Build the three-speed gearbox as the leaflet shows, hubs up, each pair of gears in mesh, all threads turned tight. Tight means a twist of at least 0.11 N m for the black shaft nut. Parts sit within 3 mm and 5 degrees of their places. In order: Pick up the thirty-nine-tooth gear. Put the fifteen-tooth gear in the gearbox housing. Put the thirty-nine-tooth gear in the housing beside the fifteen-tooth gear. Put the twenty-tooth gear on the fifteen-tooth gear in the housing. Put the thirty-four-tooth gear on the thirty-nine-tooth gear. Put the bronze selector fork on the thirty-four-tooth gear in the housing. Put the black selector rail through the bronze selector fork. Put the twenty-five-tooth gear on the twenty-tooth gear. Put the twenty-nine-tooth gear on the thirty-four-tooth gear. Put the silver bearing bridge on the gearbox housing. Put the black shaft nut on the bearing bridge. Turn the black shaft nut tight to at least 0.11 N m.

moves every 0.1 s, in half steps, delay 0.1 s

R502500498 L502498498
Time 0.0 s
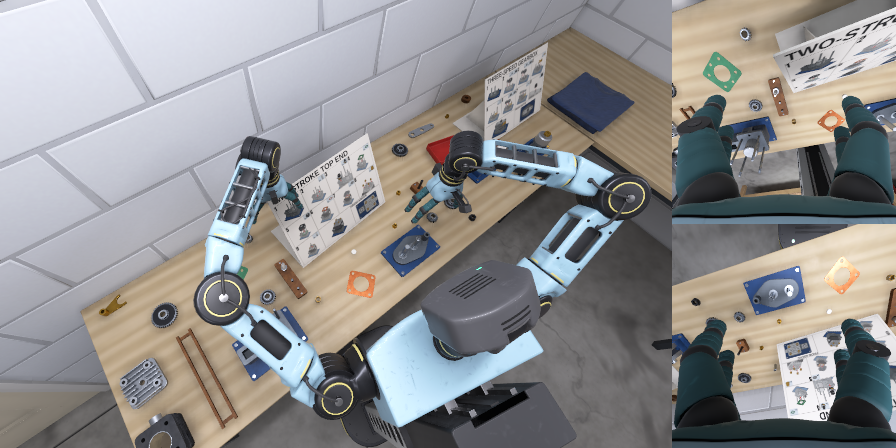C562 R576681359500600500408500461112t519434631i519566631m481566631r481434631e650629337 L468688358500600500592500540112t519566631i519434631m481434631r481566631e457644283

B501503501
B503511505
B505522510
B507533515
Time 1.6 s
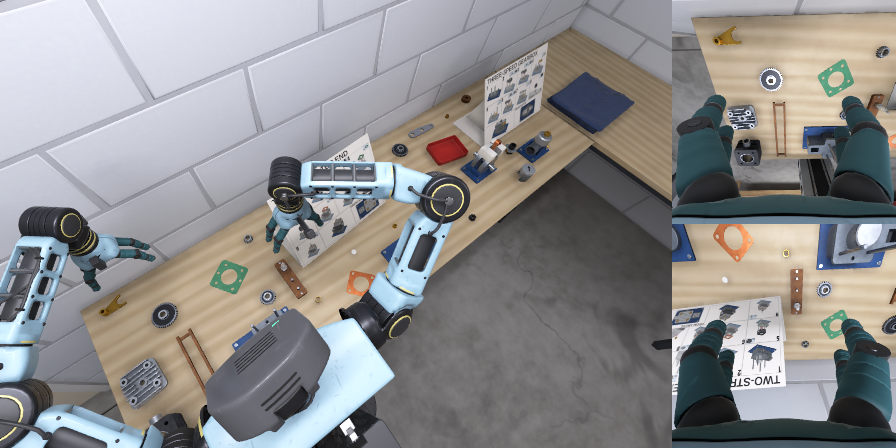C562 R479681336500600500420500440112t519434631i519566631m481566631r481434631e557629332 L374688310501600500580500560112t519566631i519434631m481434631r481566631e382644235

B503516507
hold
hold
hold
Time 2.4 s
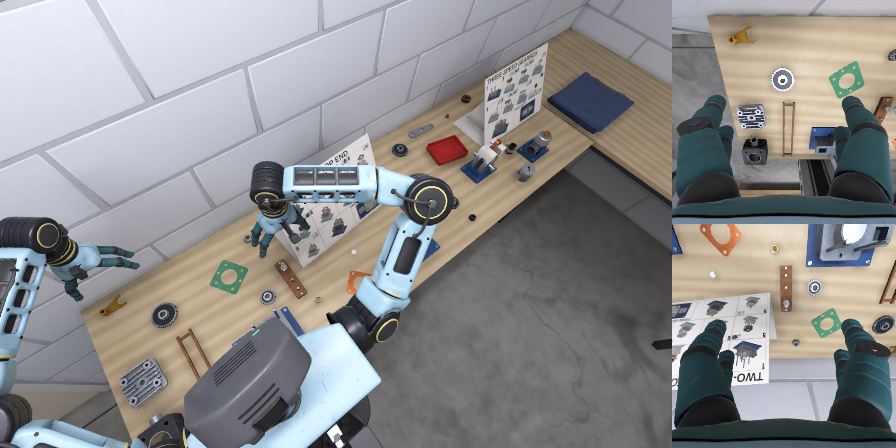C562 R475681334500600500420500439112t519434631i519566631m481566631r481434631e552629331 L370688307500600500579500561112t519566631i519434631m481434631r481566631e378644232

hold
Rt500502500i500498500m500498500r500502500 L503504492500514500500t500498500i500502500m500502500r500497500
Rt500512500i500488500m500488500r500512500 L501510482500532500500t500488500i500512500m500512500r500488500
L498518468500554500500t500488500r500488500
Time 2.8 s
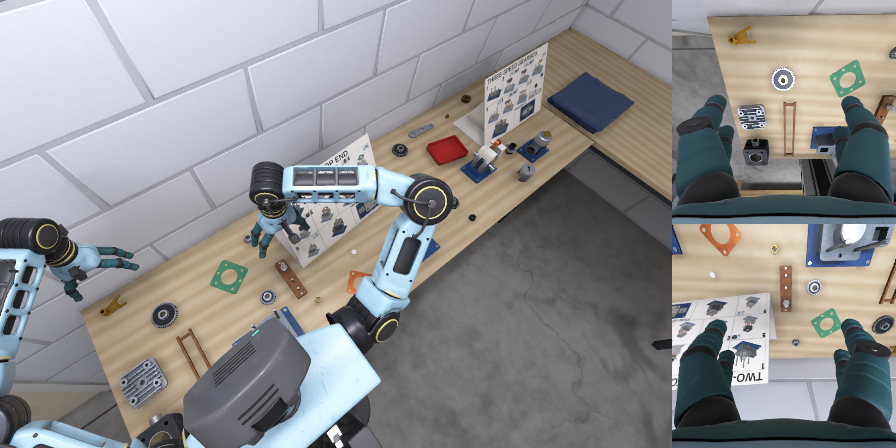C562 R475681334500600500420500439109t519438631i519563632m481563632r481437632e552629331 L371688306500600500583500556110t519563631i519437631m481437631r481563631e377645231

Rt500511500i500489500m500489500r500511500 L497524458500574500500t500489500i500511500m500511500r500489500
Rt500511499i500490499m500490499r500510499 L497530448500592500500t500498501i500505501m500505501r500495501
Rt500511500i500489500m500489500r500511500 L496534440500606500500t500489501i500518501m500518501r500482501e478526443
Rt500511500i500489500m500489500r500511500 L496536436500616500500t500497500i500504500m500504500r500496500e480526439
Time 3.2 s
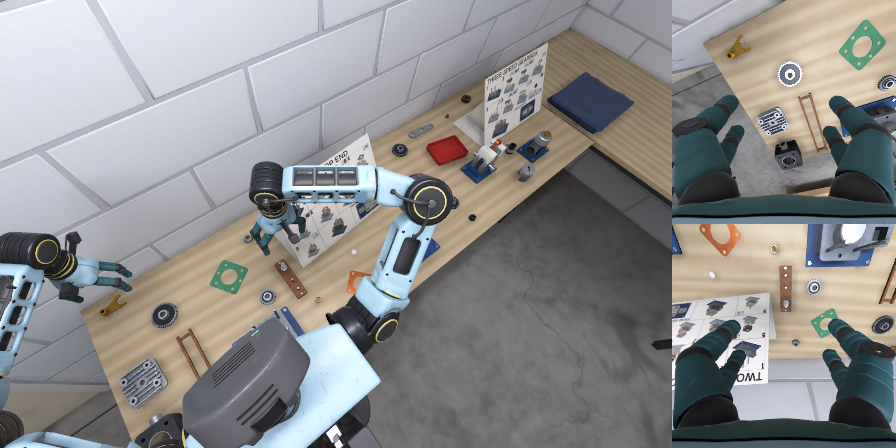C562 R475681334500600499420500439080t519453631i519549631m481549631r481451631e552629331 L370693299500600500599500513087t519552632i519449632m481449632r481551632e374649223

Rt500512500i500488500m500488500r500512500 L496540436500620500500t500489500i500515500m500515500r500485500e482528439
Rt500512500i500489500m500489500r500511500 L496546442500622500500t500504499i500494499m500494499r500507499e484532445
Rt500512500i500489500m500489500r500511500 L497554450500622500500e487532455
Rt500505500i500490500m500490500r500510500 L500562462498622500500i500491499m500491499r500509499
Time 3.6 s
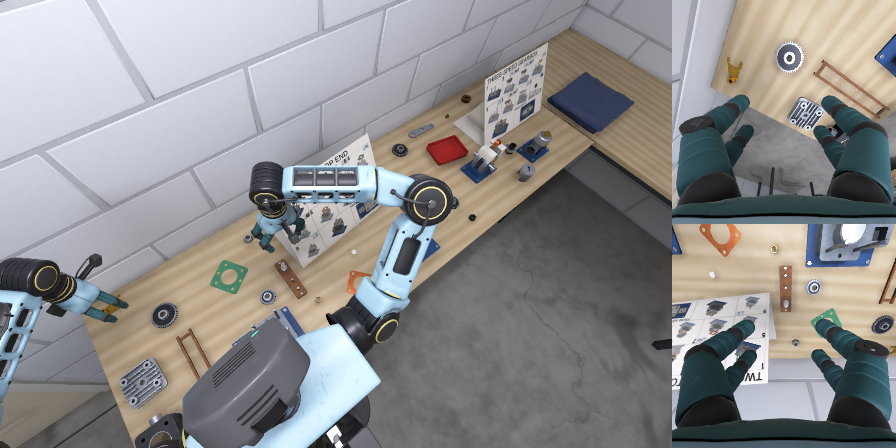C562 R475681334500600500420500439054t519467631i519536631m481536631r481463631e552629331 L369700290500600501586501449079t519549632i519453632m481453632r481547632e371653213

Rt500504500i500495500m500495500r500505500 L500568472498622500500
Rt500501500i500499500m500499500r500501500 L501570482498620500500
R504502500t500506499i500494499m500494499r500506499 L501570488500618500500
R518512505t500501500i500499500m500499500r500501500 L501566492500608500500
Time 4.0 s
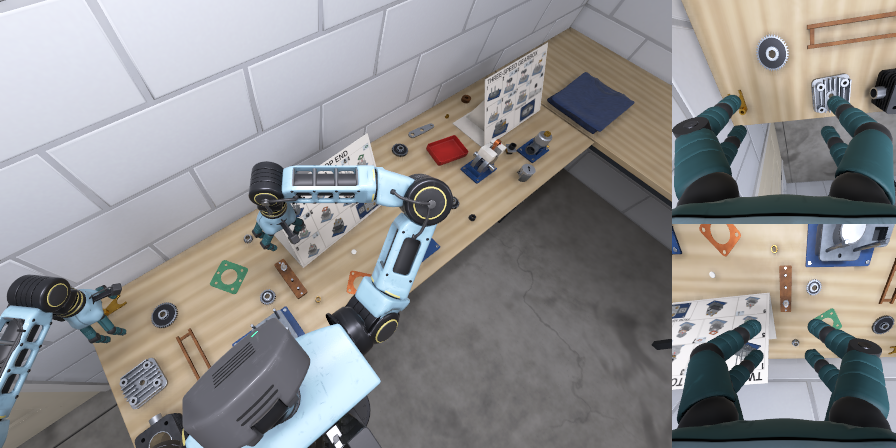C562 R475681334500600500420500439044t519471631i519531631m481531631r481469631e552629331 L368711286500600500536500407086t519551631i519449631m481449631r481551631e369659210

R537528512t500504499i500493499m500493499r500507499 L502558496500594500500e496520498
R559546520t500498500i500499500m500499500r500501500 L502544498500576500500e498510500
R580562529i500501500m500501500r500499500 L502532498500556500500
R598578536i500502500m500502500r500498500 L504520498500534500500
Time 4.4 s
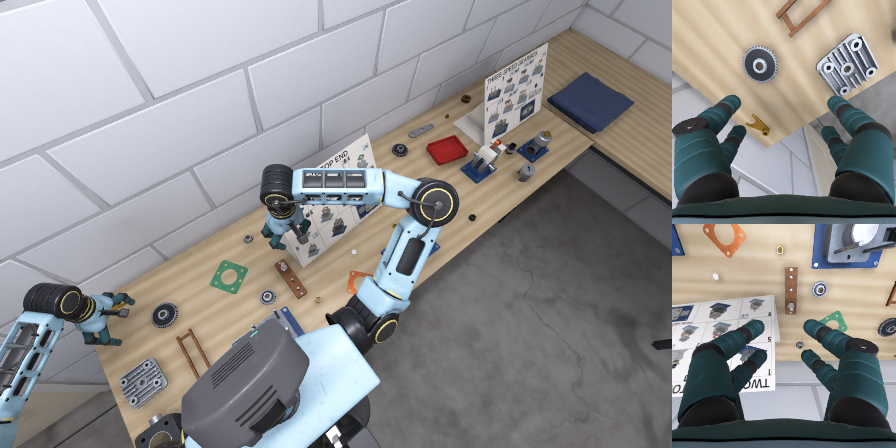C562 R483687337500600499420500439040t519472631i519528631m481528631r481472631e559635332 L368719286500600500490500400087t519551631i519449631m481449631r481551631e369662209

R611588543
R619596546500490498500 L502502500
R619598546500478498500
R609592547502460498500
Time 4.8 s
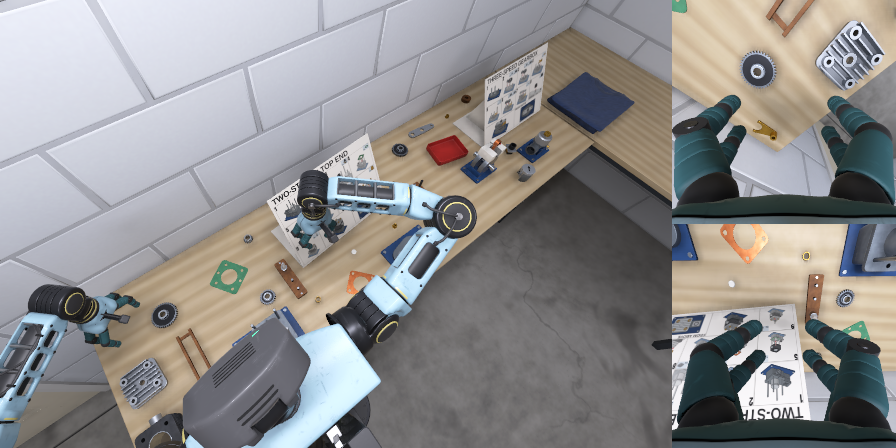C562 R501702345499600499423499436042t519471631i519529631m481529631r481471631e576657332 L369721286500600500483500401087t519551631i519449631m481449631r481551631e369662209

R595582544502448498500
R573564539502448498500e528630470
R548544537502456496500e515574479
R518516531502462496500e502504498
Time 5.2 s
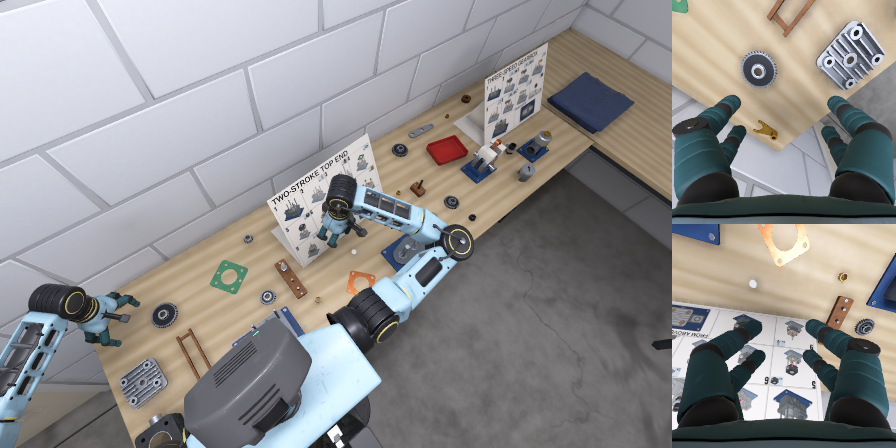C562 R513713352499600499443498418042t519471631i519529631m481529631r481471631e582682327 L369721286500600500483500401087t519551631i519449631m481449631r481551631e369662209

R486492527502462498500
R451470523502454498500
R423456519502442500500
R393444519502428500500e416318537
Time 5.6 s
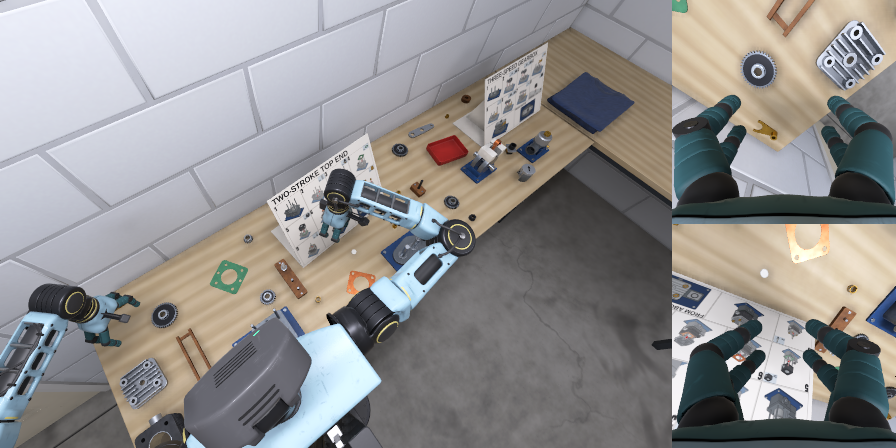C562 R508711356500600499465499406042t519471631i519529631m481529631r481471631e579667331 L369721286500600500483500401087t519551631i519449631m481449631r481551631e369662210

R369440516502416502500e382330538
R349440516500408502500e358358537
R336442513500402502500e344392534
R330446511500400504500e338424530
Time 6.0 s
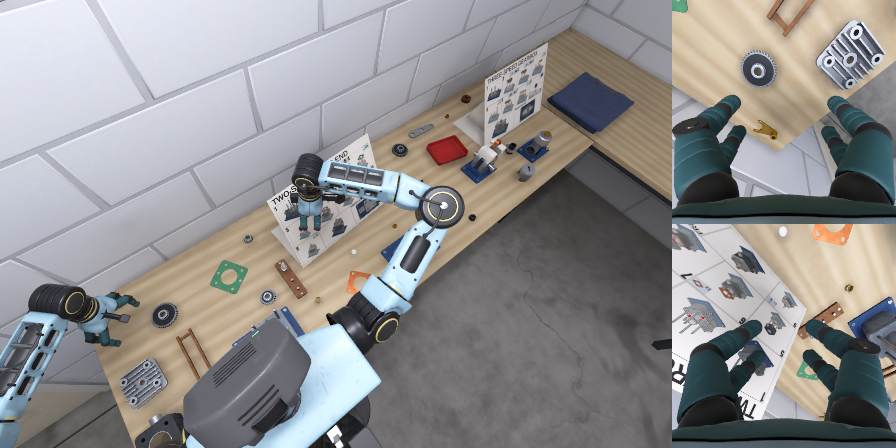C562 R487701360502600500511500401042t519471631i519529631m481529631r481471631e559642337 L369721286500600500483500401087t519551631i519449631m481449631r481551631e369662209

R330452507500398504500e337452525
R332466507498400504500e339476518
R338486504500404504500e345512524
R352516504500410504500e365580545
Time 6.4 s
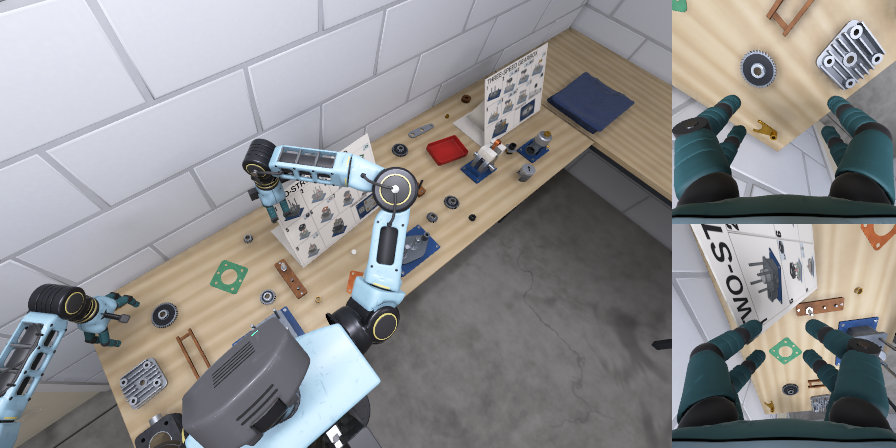C562 R461695362502600500561499421042t519471631i519529631m481529631r481471631e534637341 L368721286500600500483500401087t519551631i519449631m481449631r481551631e369662209

R392530501500430504500e403610550
R440528502498458504500e446592538
hold
R496504500500494504500
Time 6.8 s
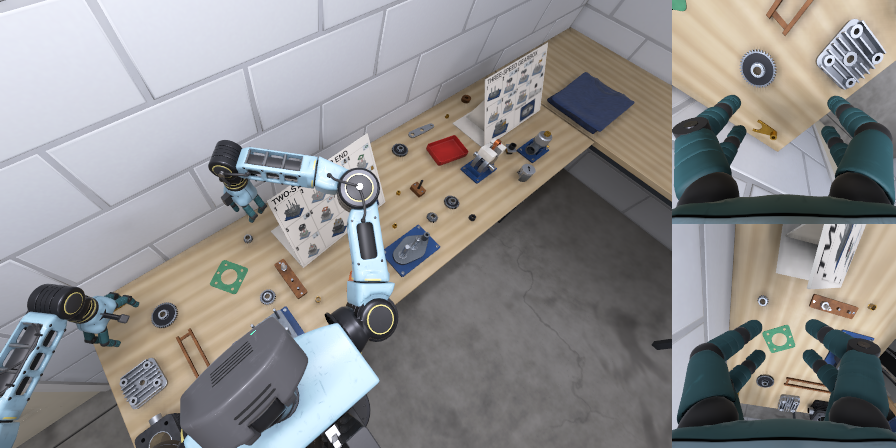C562 R447699363501600500582499443042t519471631i519529631m481529631r481471631e522650347 L368721286500600500483500401087t519551631i519449631m481449631r481551631e369662209

hold
hold
hold
R510486497 L509512511500508500500
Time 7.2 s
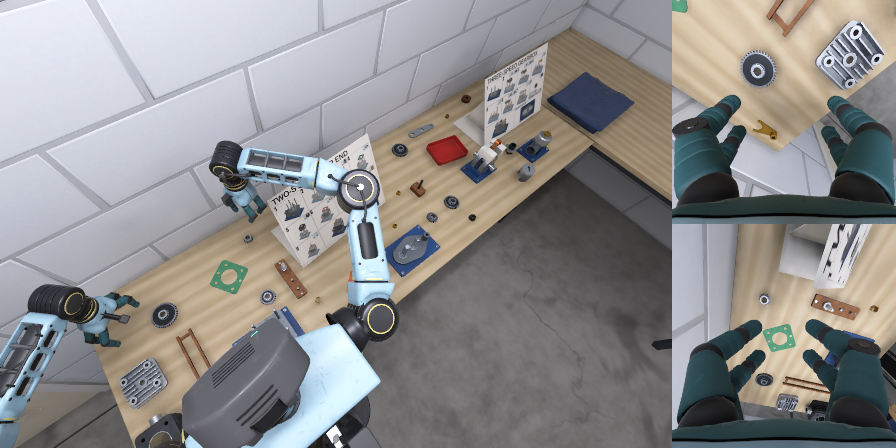C562 R446699362500600500583500444042t519471631i519529631m481529631r481471631e522651347 L368721286500600500483500401087t519551631i519449631m481449631r481551631e369662209

R526472492500498500500e519472491 L516524523500518502500
R553468485500496500500e545462489 L525540539500528502500
R581474477500494500500e577454483 L529550548500534500500
R612490467500492500500e609470485 L531556550500536500500
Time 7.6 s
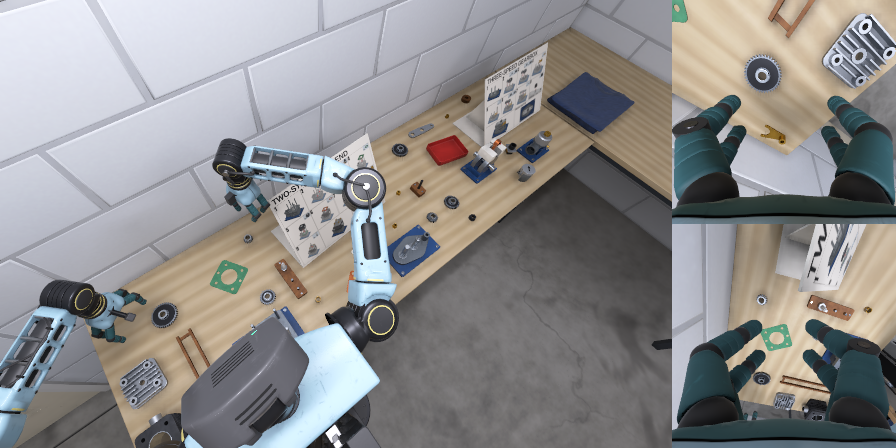C562 R453695361500600501583501445042t519471631i519529631m481529631r481471631e528646346 L371726291500600500471500404087t519551631i519449631m481449631r481551631e369663215

R636504461498490500500e633500487 L527558544500534500500
R654516458498490500500e649532486 L522570535502536502500
R664522461498490498500e655558480 L516584525502540500500
R668526471498490498500 L511592515502542500500
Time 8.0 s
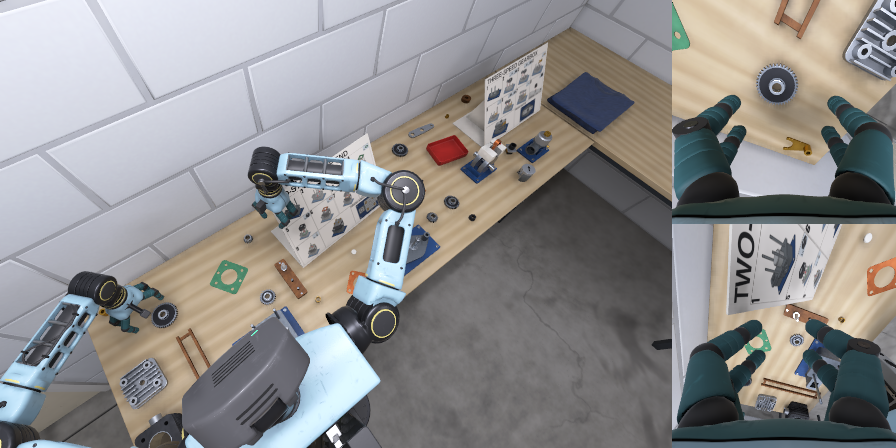C562 R475697355499600501586501449042t519471631i519529631m481529631r481471631e552648343 L375737298500600500452500412087t519551631i519449631m481449631r481551631e369667223

R671528481498488498500 L507594508500542500500
R672530493498488498500 L502580502500536502500
R671530503500488498500 L502564500500528502500
R667536511500490496500 L502538498502518502500
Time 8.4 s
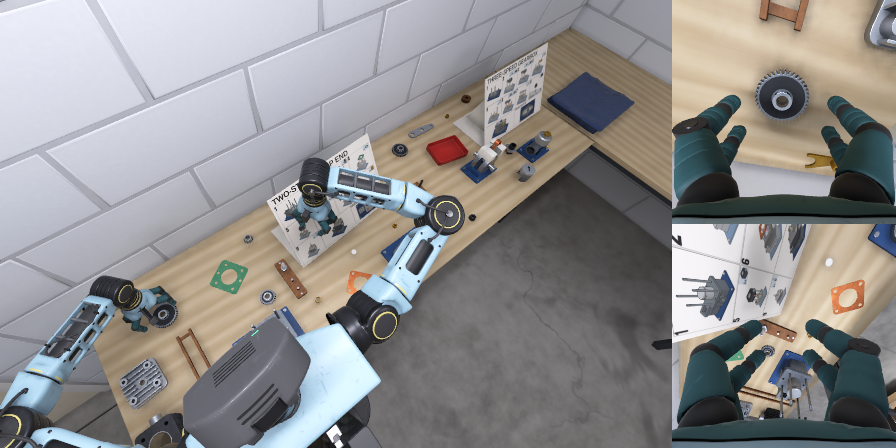C562 R502701353498600500589502455042t519471631i519529631m481529631r481471631e575664334 L375751299500600499435499424087t519551631i519449631m481449631r481551631e369672226

R659542518500490496500
R639552517500490496500e559608420
R615560515500492496500e547586423 L500502498
R579562509500494496500e528558442
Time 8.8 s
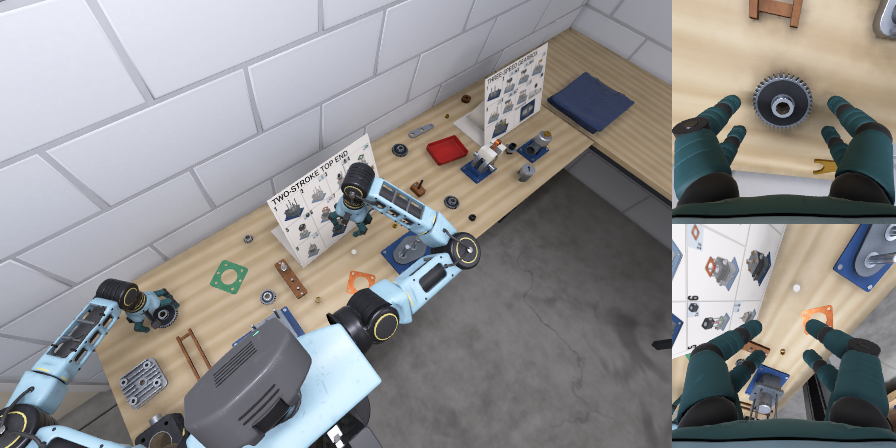C562 R525709356498600500592502460042t519471631i519529631m481529631r481471631e587683321 L376753299499600500432500427087t519551631i519449631m481449631r481551631e370673226

R548556505500496496500
R524538500
R512522499
hold
